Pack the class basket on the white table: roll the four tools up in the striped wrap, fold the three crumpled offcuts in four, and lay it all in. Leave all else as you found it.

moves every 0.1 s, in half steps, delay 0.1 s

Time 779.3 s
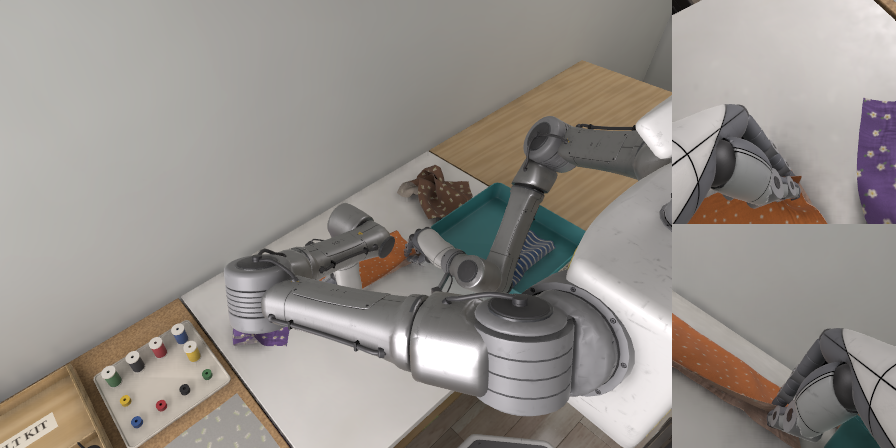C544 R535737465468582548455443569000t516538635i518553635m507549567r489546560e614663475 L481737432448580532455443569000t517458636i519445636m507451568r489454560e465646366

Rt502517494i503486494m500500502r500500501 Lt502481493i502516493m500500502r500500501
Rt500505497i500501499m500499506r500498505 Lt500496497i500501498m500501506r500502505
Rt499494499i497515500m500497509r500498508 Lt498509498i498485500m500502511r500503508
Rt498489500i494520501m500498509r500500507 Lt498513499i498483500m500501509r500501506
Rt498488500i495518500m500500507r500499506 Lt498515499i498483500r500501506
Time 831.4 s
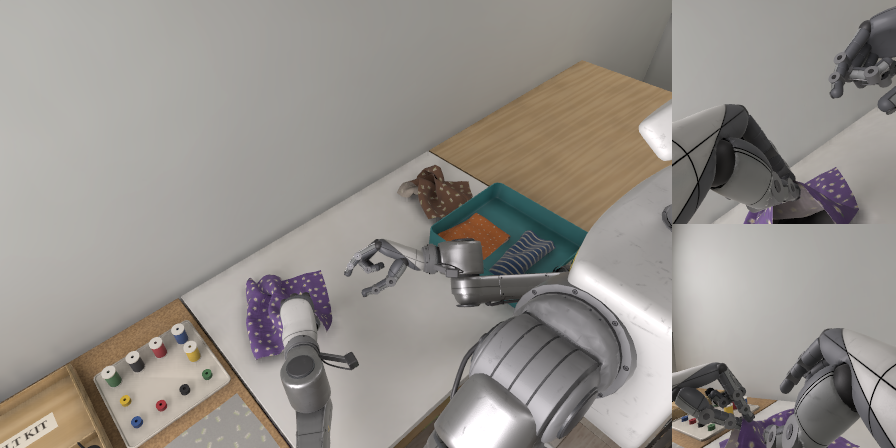C544 R502706419422548460438445556024t514523634i516578635m506547581r489543571e642713422 L473719409498580560525559423000t517459636i518444636m507452568r489453560e484681274

L484510520482498504500t503478492e420432543
L486510517482498504500t503478492e432440543
L486512514483498502500t503478492
L487516513484498500500t503478492
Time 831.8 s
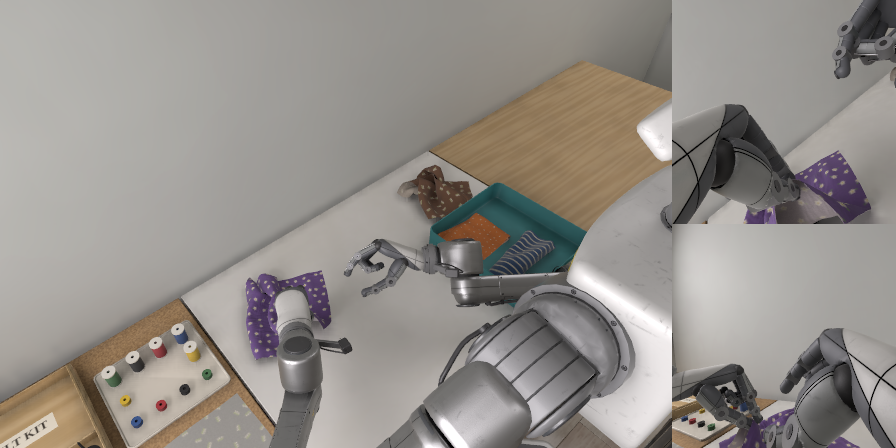C544 R502706419422548459438445556024t514523634i516578635m506547581r489543571e642713422 L469722413496587549525549416000t517459636i518444636m507452568r489453560e470669283

L486518514486498502500t503478492
L489518514486498502500t503478492
L490516513487498500500t503478492
L493512509490498500500t503478492
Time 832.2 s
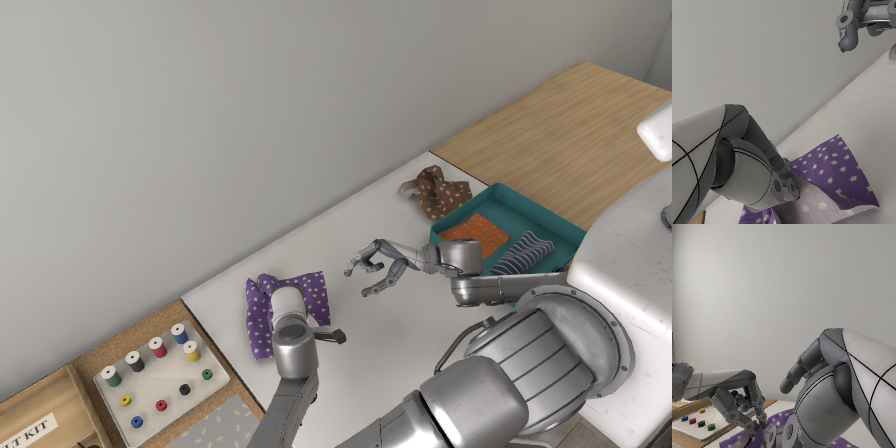C544 R502706419422548459438445556024t514523634i516578635m506547581r489543571e642713422 L466727416495592540526540412000t517459636i518444636m507452568r489453560e464664290

L495508506493500502500t503478492
L498504503496500502500t503478492
Lt503478492
Lt503478492
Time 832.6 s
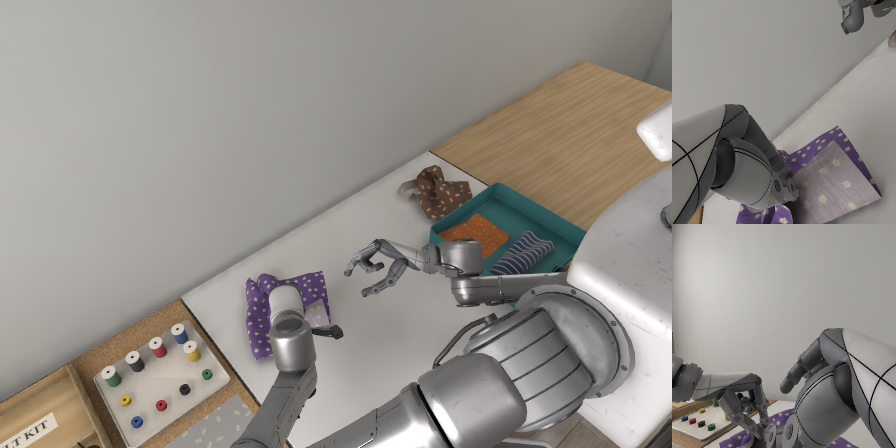C544 R502706419422548459438445556024t514523634i516578635m506547581r489543571e642713422 L465728416494592538526538411000t517459636i518444636m507452568r489453560e463662293

Lt503478492
Lt503478492
Lt503478492
Rt500499500i500502500 Lt503478492
R502500501498502499500t500498500 Lt503478492
R499502502497504498500i500502500 Lt503478492
R495508503492506494500 Lt503478492
R491512508487510490500 Lt503478492
